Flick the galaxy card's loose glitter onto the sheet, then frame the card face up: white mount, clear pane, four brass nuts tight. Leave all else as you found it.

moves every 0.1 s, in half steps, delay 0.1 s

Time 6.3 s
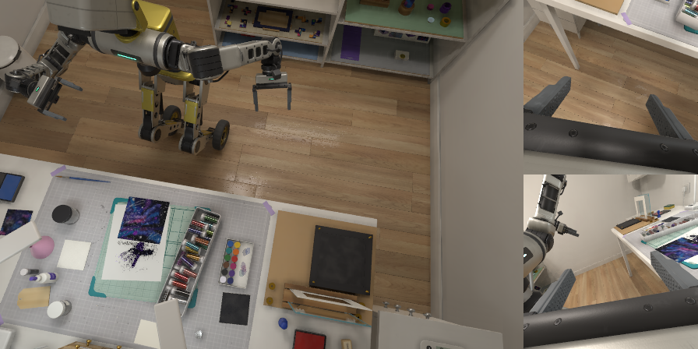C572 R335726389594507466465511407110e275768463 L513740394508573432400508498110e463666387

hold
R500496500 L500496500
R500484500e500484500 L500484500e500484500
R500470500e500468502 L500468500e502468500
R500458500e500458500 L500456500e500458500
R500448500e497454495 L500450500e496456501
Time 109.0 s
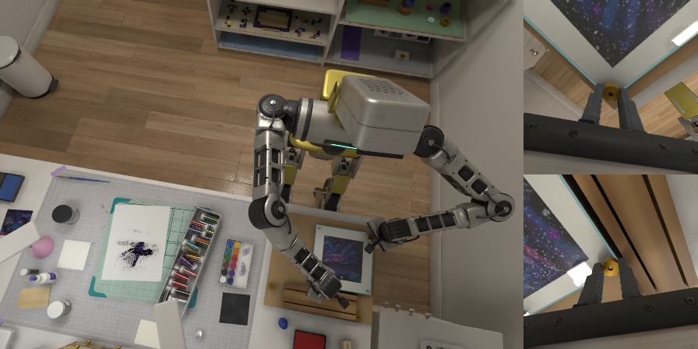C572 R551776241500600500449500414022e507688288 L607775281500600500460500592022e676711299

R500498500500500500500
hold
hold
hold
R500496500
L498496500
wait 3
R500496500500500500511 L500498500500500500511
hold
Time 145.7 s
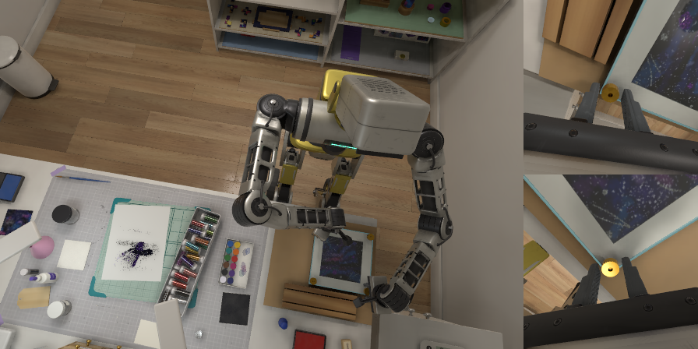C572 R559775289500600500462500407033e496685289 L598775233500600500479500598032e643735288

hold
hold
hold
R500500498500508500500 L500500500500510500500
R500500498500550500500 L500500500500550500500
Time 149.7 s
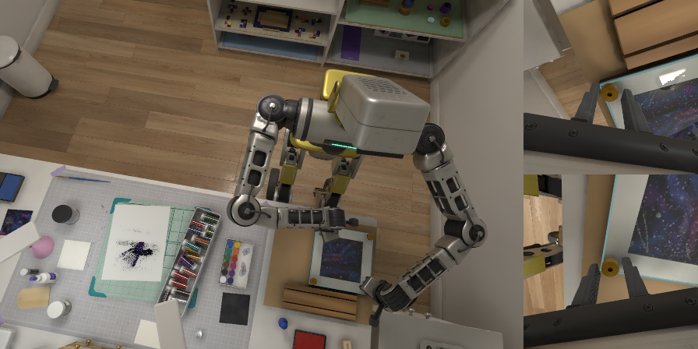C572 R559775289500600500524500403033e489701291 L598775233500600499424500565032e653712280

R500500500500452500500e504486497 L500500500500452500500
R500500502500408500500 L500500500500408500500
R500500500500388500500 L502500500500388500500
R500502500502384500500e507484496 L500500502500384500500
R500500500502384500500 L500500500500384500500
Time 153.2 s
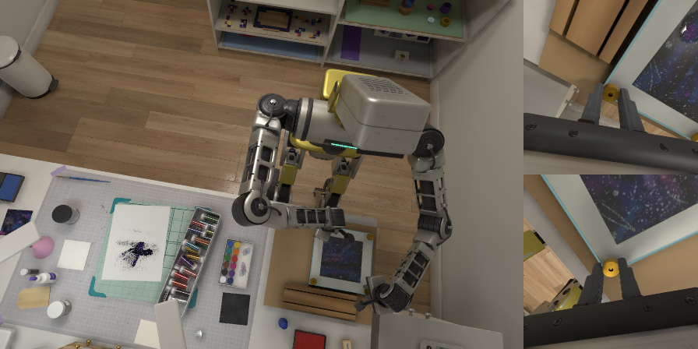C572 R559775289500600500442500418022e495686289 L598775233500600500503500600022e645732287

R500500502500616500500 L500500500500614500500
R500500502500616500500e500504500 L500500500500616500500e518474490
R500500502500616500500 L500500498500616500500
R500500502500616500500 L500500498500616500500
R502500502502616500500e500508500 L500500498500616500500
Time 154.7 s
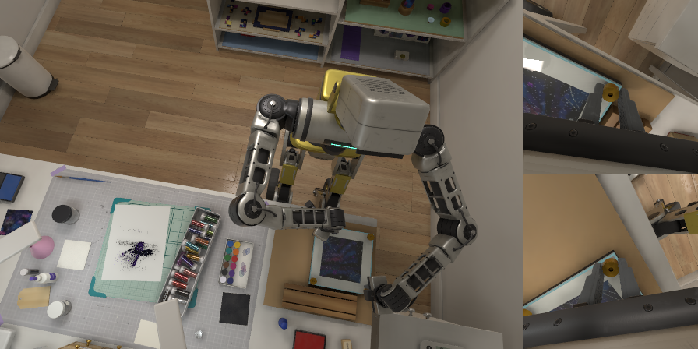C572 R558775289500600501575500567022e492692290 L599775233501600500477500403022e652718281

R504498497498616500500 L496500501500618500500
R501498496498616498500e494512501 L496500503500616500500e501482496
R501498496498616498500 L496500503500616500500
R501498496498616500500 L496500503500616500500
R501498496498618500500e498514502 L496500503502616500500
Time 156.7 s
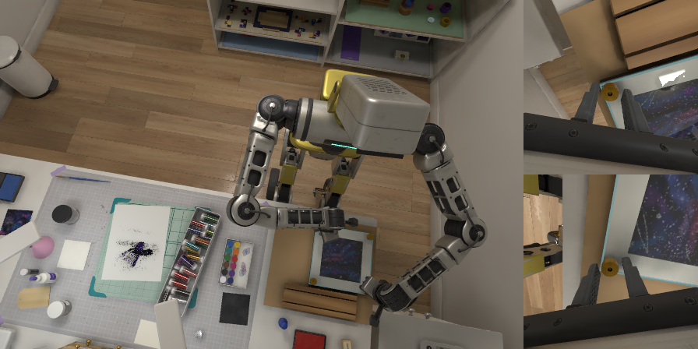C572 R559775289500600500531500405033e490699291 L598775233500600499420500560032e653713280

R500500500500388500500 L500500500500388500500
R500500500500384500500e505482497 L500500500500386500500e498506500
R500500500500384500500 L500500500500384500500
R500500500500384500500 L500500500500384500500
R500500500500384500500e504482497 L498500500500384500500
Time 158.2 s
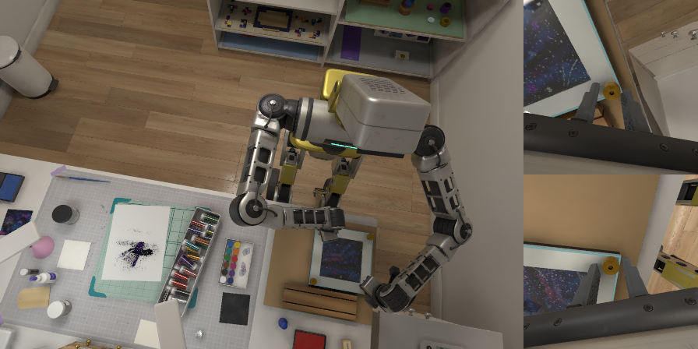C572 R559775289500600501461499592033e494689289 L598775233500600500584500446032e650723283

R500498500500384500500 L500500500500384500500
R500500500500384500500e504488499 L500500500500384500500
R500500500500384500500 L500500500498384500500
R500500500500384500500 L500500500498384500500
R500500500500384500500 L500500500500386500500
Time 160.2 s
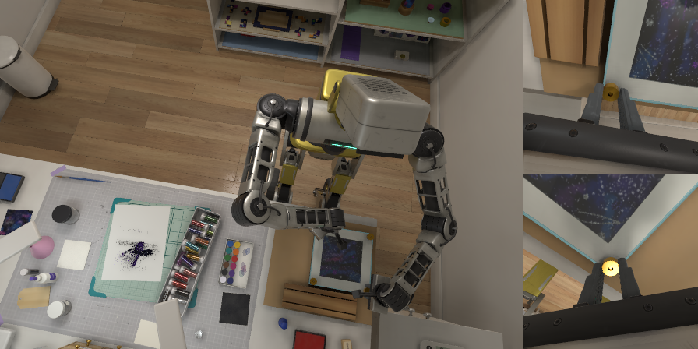C572 R558775289500600500414500450022e495686289 L598775233500600499544501590022e647730286

R500500502498616500500 L500500498500616498500
R502500502500616500500 L500500498500616500500
R502500502502616500500e500506500 L500500498500616500500e508476488
R502500502502616500500 L498500498500616498500
R502500502500616500500 L498500498500616498500
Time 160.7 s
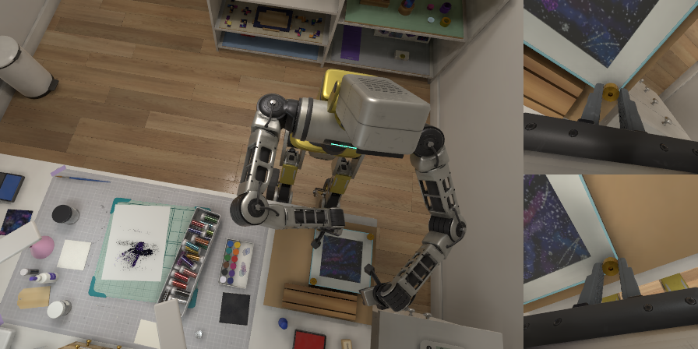C572 R558775289500600500422500562022e494688289 L598775234500600500600500492022e650724284

R502500502500616500500e500508500 L498500498500616498500
R502500500500616500500 L498500498500616500500
R502500500500616500500 L498500498500616500500
R502500500500616500500e496510499 L498500498500616500500
R502500500500616500500 L496498499500616500500
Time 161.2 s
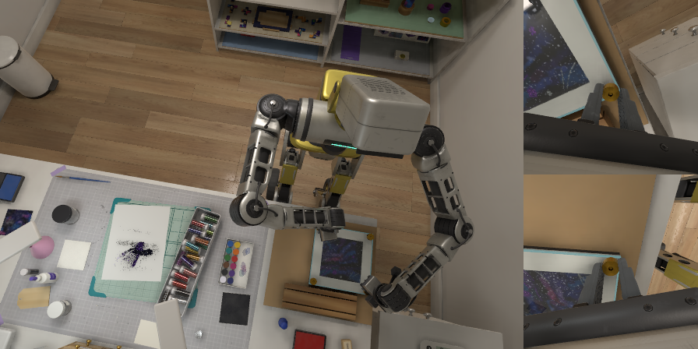C572 R558775289499600500508500600022e493690290 L599775233500600500549500413022e651721283

R502500500500616500500 L496498499500616500500
R502500500500616498500e494510501 L496498499500616500500e503482493
R502500500500616498500 L496498501500616500500
R502498500500616500500 L496498501500616500500
R502498500500616500500e492508502 L496498501500616500500
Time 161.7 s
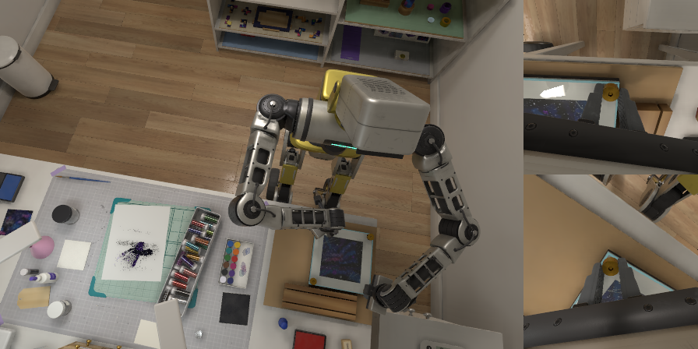C572 R558775289500600501592500539022e492694290 L598775233501600500446500416022e652717281

R502498500498616500500 L496498503500616500500
R502498498498616500500 L498498502500616500500
R500498498498618500500 L498498502502616500500
R500498498498618500500e495512503 L498498502502616500500e501482496
R500498498498616500500 L498498502500616500500
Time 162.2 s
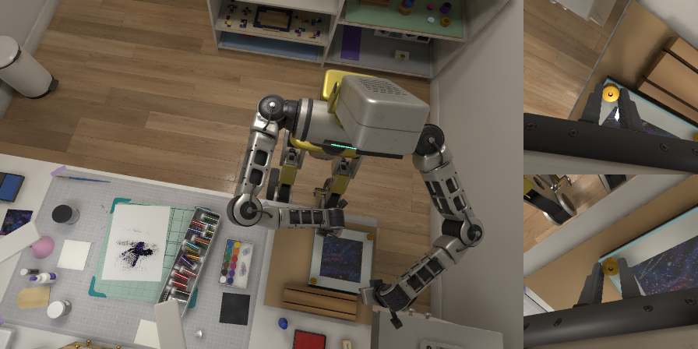C572 R559776289500600500570500428022e490698291 L598776233500600499402500519022e653713280

R500498498500608500500e496512503 L498498502500608500500
R500498500500568500500 L498498500500568500500
R500498500500524500500 L498498500500526500500
hold
R502498500500500500500
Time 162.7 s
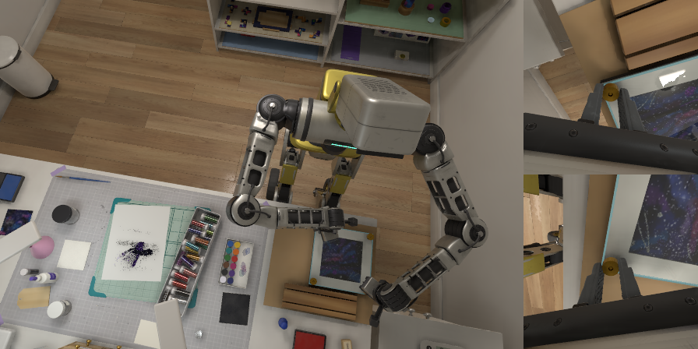C572 R559776289500600500525500403022e489700291 L598776233500600499425500566022e653712280

R502498500500500500511 L500498500500500500510
hold
hold
hold
R498502500500492500500 L500500500500492498500
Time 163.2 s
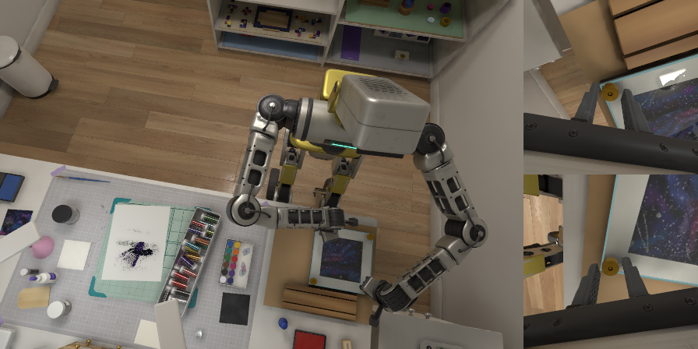C572 R559775289500600500525500403033e489700291 L598775233500600499425500566032e653712280

R498500500500452500500 L500500500500450500500
R500500500500408500500 L500500500500408500500
R500500500500388500500e509482496 L500502502500388500500
R500500500500384500500 L500502502500386500500
R500500500500384500500 L500500500500384500500
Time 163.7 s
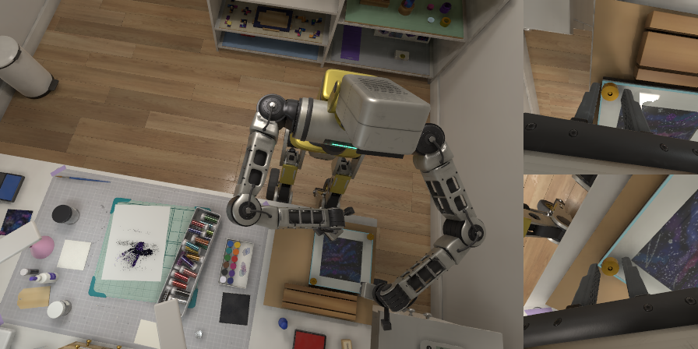C572 R559775289500600500580500440033e490696291 L598775233500600499400500504032e652714281

R500500502500384500500e507484496 L500500500500384500500e498506500
R500500500500384500500 L500500500500384500500
R500500500500384500500 L500498500500384500500
R500500500502384500500e510488498 L498500500500384502500
R500500500500384500500 L500500500500384500500
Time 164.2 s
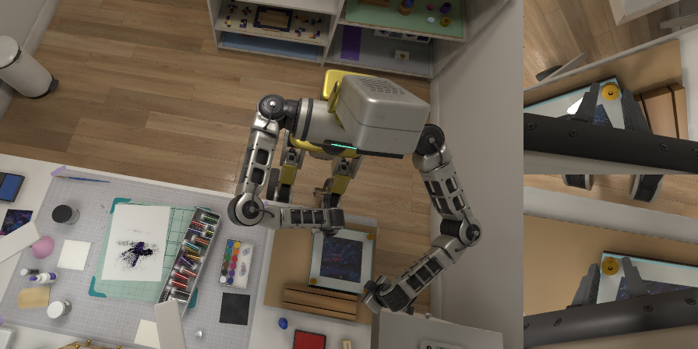C572 R559775289500600500590500543033e492693290 L598775233500600500450500413032e652717281

R500500500500384500500 L502500500500384500500
R498500500500384500500 L500502500500386500500
R500498498500384500500e505486497 L500500500500386500500
R500500500500384500500 L500500500500384500500
R500500500500384500500 L500500500500384500500
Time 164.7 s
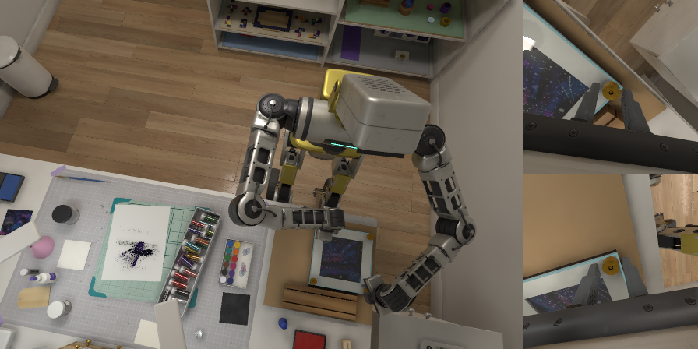C572 R559775289500600500503500600033e493690290 L598775233500600500553500415032e650721283

R500500500500384500500e506488501 L498500500500384500500
R500500500500384500500 L500500500500384500500e496512503
R500500500500384500500 L500500500500384500500
R500500500500384500500 L500500500498384500500
R500500500500384500500e504488499 L500502500500386500500
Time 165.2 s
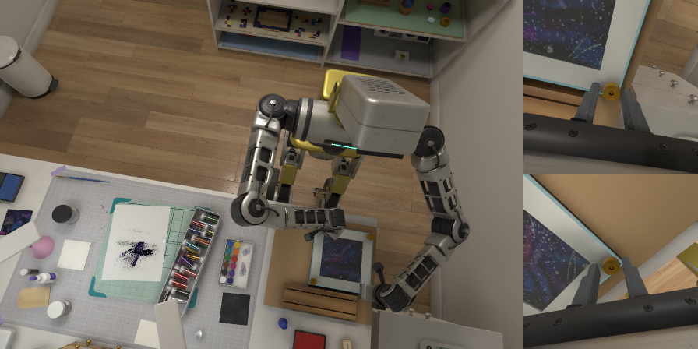C572 R559775289500600500413500549033e494688289 L598775233500600500600500508032e649726284

R500500500500384500500 L500500500500386500500
R500500500500384500500 L500500500500384500500
R500500500500384500500 L500500500500384500500
R500500500500384500500e504490499 L500500500500384500500e493518505
R500500500500384500500 L500500500498384500500
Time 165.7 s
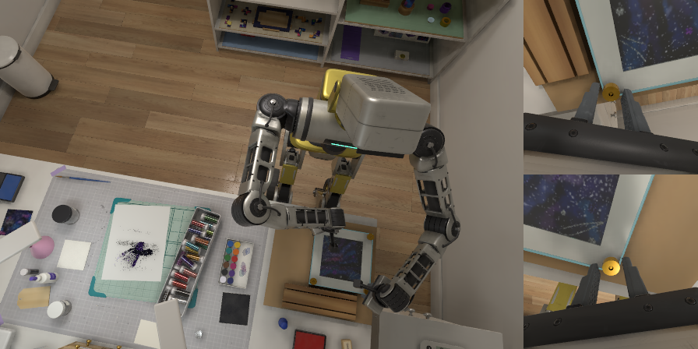C572 R559775289500600500416500446033e496685289 L598775233500600500540500592032e646731286

R500500500500392500500 L500500500498392500500
R500498500502432500500 L500500500500434500500
R500500500502476500467 L500500500500476500467
hold
hold
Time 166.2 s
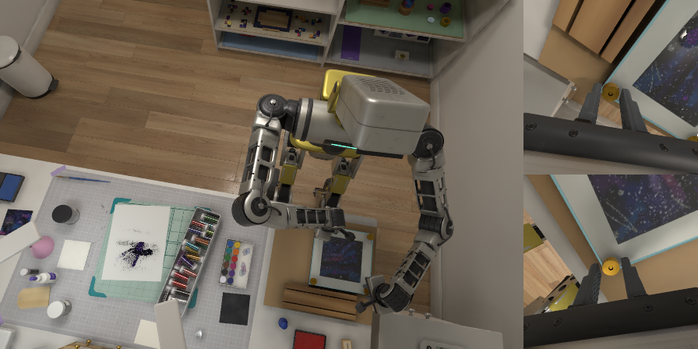C572 R559775289500600500464500407022e496685289 L598775233500600499478501597023e644734287

hold
R500500500500508500500 L500500500500510500500
R500500500500548500500e500498500 L500500500500550500500
R500500500500592500500 L500500500500592500500
R500500500498612500500 L500500500500610500500
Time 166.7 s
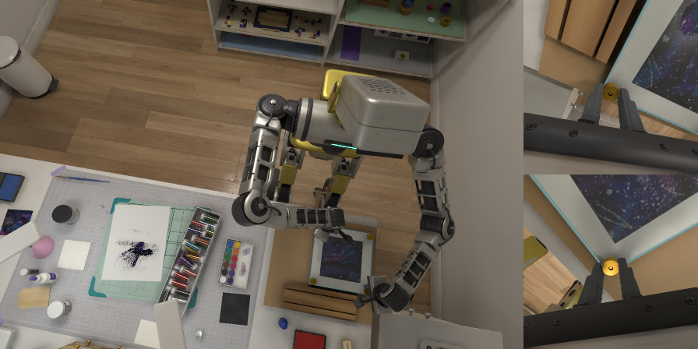C572 R559775289500600500434500425022e495685289 L598775233500600500514500599022e646732287

R500500500498616500500e502504500 L500500500500614500500
R500500500500616500500 L500500498500616500500
R500500500500616500500 L500500498500616500500
R500500500500616502500e502508500 L500500498500616500500
R500500502500616502500 L498500498500616500500
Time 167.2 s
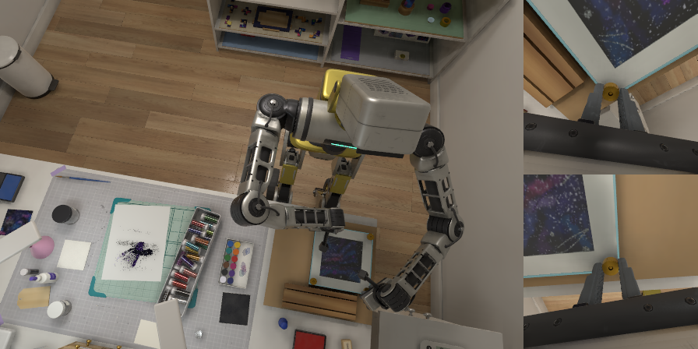C572 R558775289500600500403500523022e494687289 L598775233500600500594500535022e649727285

R502500502500616500500e500504500 L498500498500616498500e508476490
R502500502500616500500 L498500498500616498500
R502500500500616500500 L498500498500616500500
R502500500500616500500e498510500 L498500498500616500500
R502500500500616500500 L498500498500616500500
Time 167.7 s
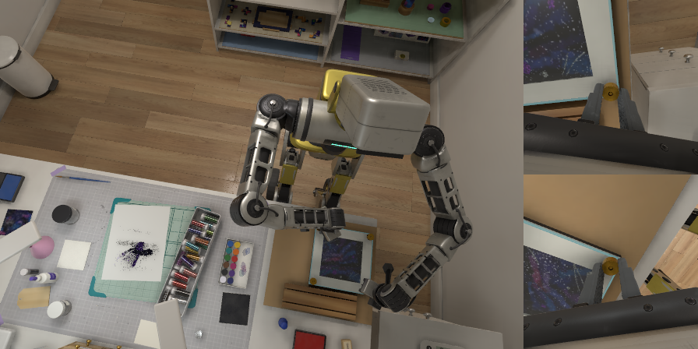C572 R558775289499600500476500597022e494689290 L598775233500600500574500433022e651722283

R502500500500616500500 L498500500500616500500
R502500500500616498500e496508501 L498500500500616500500e503480495
R502500500500616498500 L498498500500616500500
R502500500500616500500 L498498500500616500500
R502500500500616500500e494508501 L498498500500616500500
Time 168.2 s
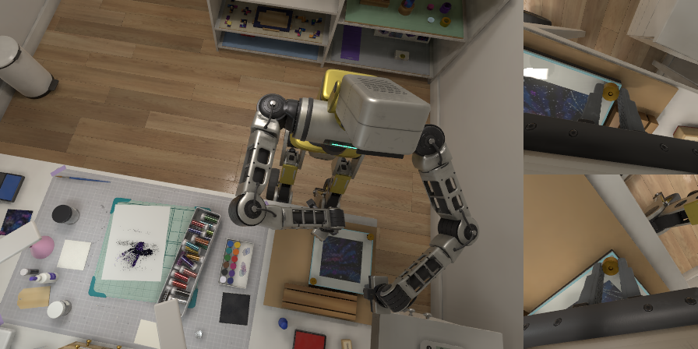C572 R558775289500600501575500567022e492692290 L598775233501600500475500403022e652718282

R502500500498616500500 L498498500500616500500
R502500500498616500500 L498498500500616500500
R502500498498616500500 L498498500500616500500
R502500498500616500500e492510502 L498498502500616500500
R500500500500618500500 L498498502500616500500e503484495
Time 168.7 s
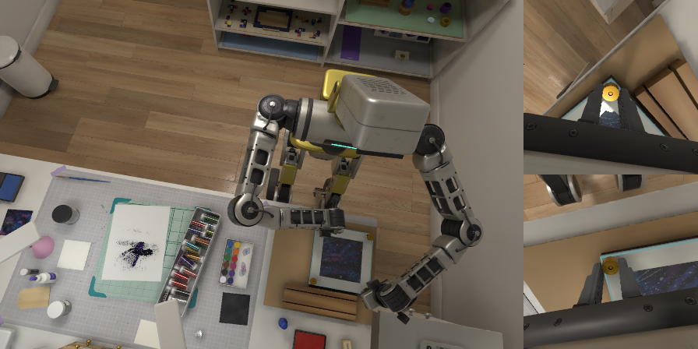C572 R558775289500600501594501465022e491696290 L598775233500600500403500476022e652715281

R502500500498618500500 L500498498500618500500
R500500498498620500500 L502498500500618498500
R496500499500612500500 L502500502500610498500
R498500500500570500500 L500500500500570500500
R502500500500526500500 L500500500500526500500
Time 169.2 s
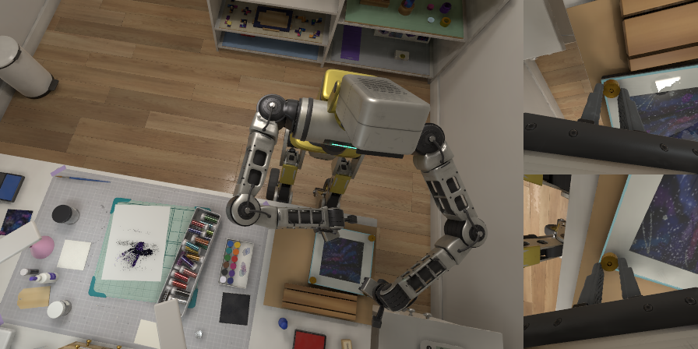C572 R558775289500600501528500404022e489700291 L598775233500600499423501564022e653712280

L500500500500506500500
hold
R502500498498502500511 L500500500500502500511
hold
R502500500500502500500
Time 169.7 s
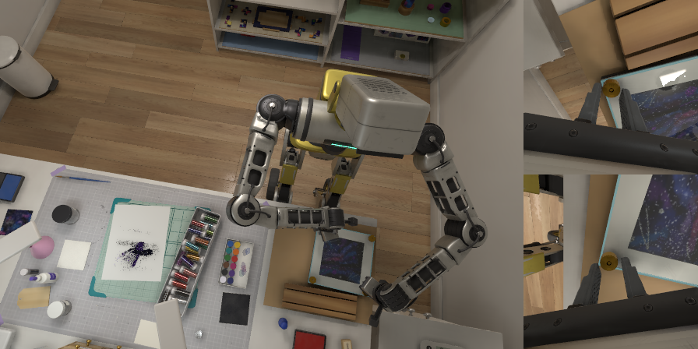C572 R559775289500600500525500403033e490700291 L598775233500600499424501566033e653712280

hold
R500498500500500500503 L500498500500500500503
R500488500 L500488500
R500476500500498500500 L500476500
R500462500500490500500 L500460500500492500500
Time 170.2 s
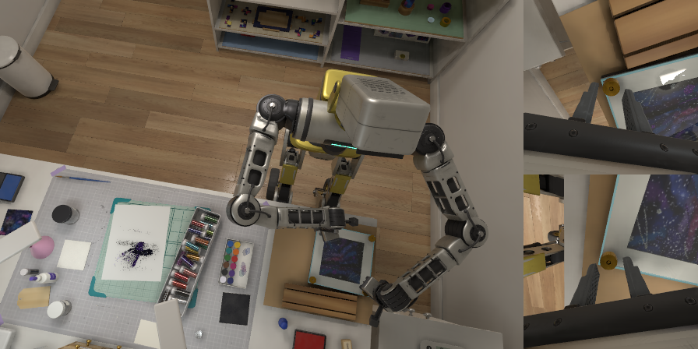C572 R559773289500600500525500403036e489698291 L598773233500600499425501566036e653711280

R498452500500482500504e496466499 L502452502500482500504
R494454499494474499500e488460500 L507454503495472503500
R487464498487466498505 L514464507489466504505e531484514
R481476498482462500500 L525476511483462507500
R475482497475462499504 L531482512478462511504
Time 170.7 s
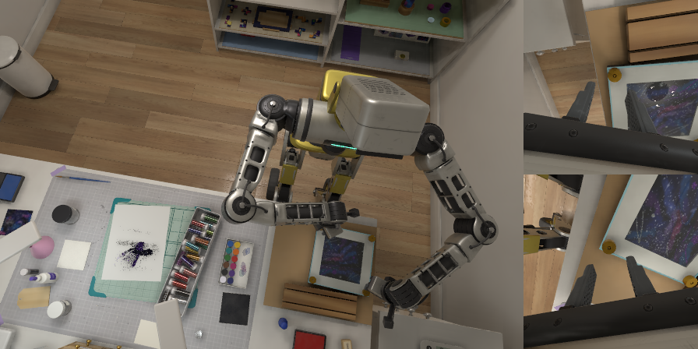C572 R556762289502600491550492414045e486689292 L601762235498600491410502543045e660707283

R471488498473462499500 L536488515476462511500
R471486496471462500504 L536486515474462511504
R473486495471462500500 L536486515474462511500
R475486497471462498505 L537486513474460511505
R475486499473462497500 L538488515473460509500
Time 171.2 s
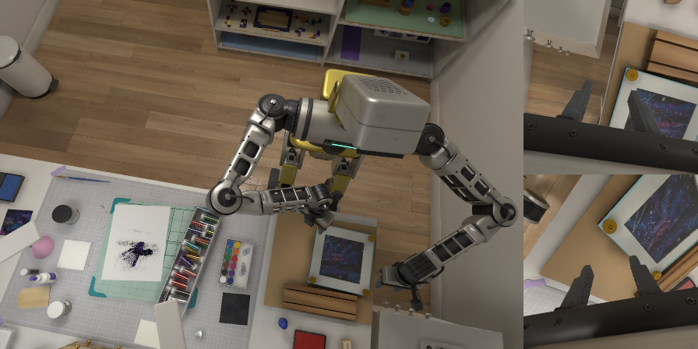C572 R549758288511594467576471442058e475684297 L611758239495594465400498508058e675705296

R475486499473462499500 L538486515475462509500
R479488498478470500500 L531488512479470508500
R485492499484478499500 L522492508485478507500
R492496500492488500500 L511496504
R496500501498496500503 L504498501498496500503
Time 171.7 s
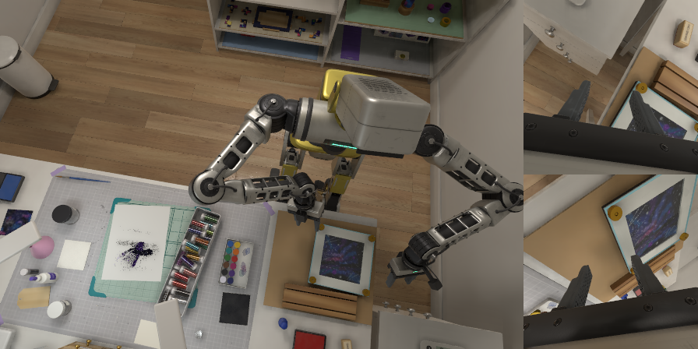C572 R544756288521587455587462469058e465683303 L618756241500586449402491485058e681704304

hold
hold
L498502500
hold
hold
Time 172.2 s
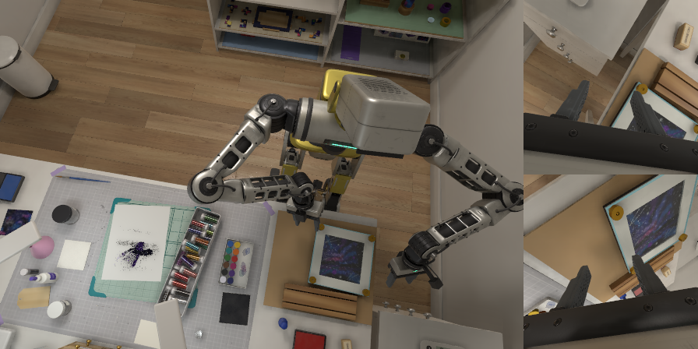C572 R544756288521587455587462469061e465683303 L618756241500586449402491484061e681704304

hold
hold
hold
hold
hold
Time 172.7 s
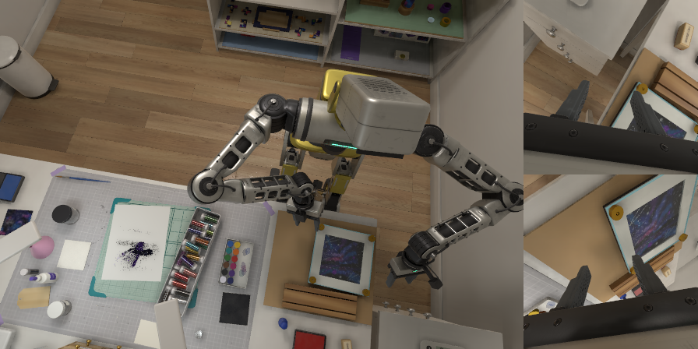C572 R544756288521587455587462469061e465683303 L618756241500586449402491484061e681704304

hold
hold
hold
hold
hold
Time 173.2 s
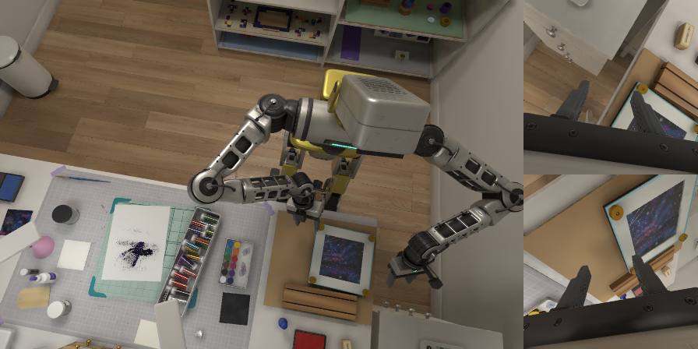C572 R544756288521587455587462469061e465683303 L618756241500586449402491484061e681704304

done
